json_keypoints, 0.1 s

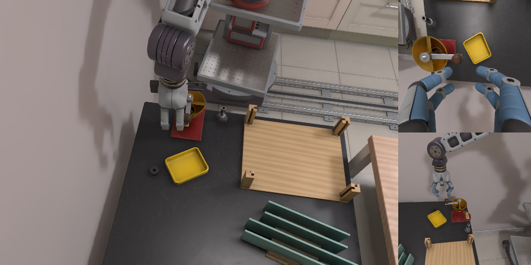R 933 -73 213, -4 -1 -100, 96 26 -4, 44, tips 18 -30 147, 18 30 146, -18 29 147, -18 -29 146. Base. Camera 1398 95 929, -52 -11 -85, -29 96 6
{"arm": {"points": [937.9, -72.3, 332.9, 902.2, -81.3, 214.3, 963.7, -64.6, 211.7], "thumb": [18.1, -30.1, 146.6], "index": [18.4, 29.7, 146.3], "middle": [-18.4, 29.4, 146.8], "ring": [-18.4, -28.9, 146.0]}, "base": [0.0, 0.0, 0.000]}

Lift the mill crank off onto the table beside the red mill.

{"arm": {"points": [920.1, -63.3, 313.8, 882.0, -70.3, 195.9, 944.1, -57.5, 192.2], "thumb": [18.1, -30.0, 146.6], "index": [18.4, 29.0, 146.3], "middle": [-18.4, 29.7, 146.9], "ring": [-18.4, -28.4, 145.5]}}
